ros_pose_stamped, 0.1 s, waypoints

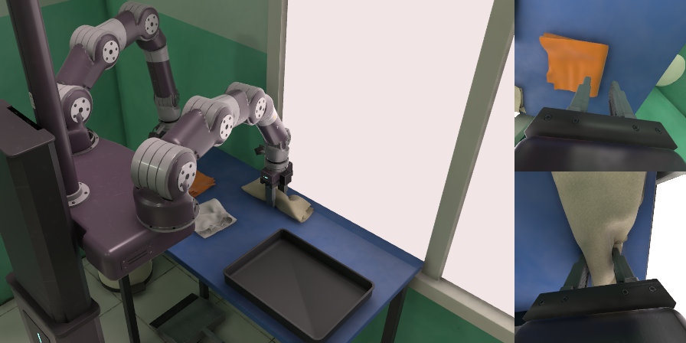R 559 -59 15, 3 0 -100, 100 0 3, 43. L 426 263 67, 1 -6 -100, -10 99 -6, 35. Base. Camera -444 -913 1041, 60 56 -58, 69 -72 1
right_pose: {position: {x: 0.5587, y: -0.0585, z: 0.0154}, orientation: {x: 0.706, y: 0.708, z: 0.010, w: 0.013}}
right_gripper: {position: 0.0430}
left_pose: {position: {x: 0.4258, y: 0.2626, z: 0.0670}, orientation: {x: -0.049, y: 0.998, z: -0.032, w: 0.002}}
left_gripper: {position: 0.0350}
base: {forward: 0.0000, left: 0.0000, turn_left: 0.000}

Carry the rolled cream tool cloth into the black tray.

right_pose: {position: {x: 0.5587, y: -0.0585, z: 0.0139}, orientation: {x: 0.702, y: 0.712, z: 0.005, w: 0.009}}
right_gripper: {position: 0.0460}
left_pose: {position: {x: 0.4258, y: 0.2624, z: 0.0666}, orientation: {x: -0.049, y: 0.998, z: -0.032, w: 0.002}}
base: {forward: 0.0001, left: 0.0004, turn_left: 0.000}
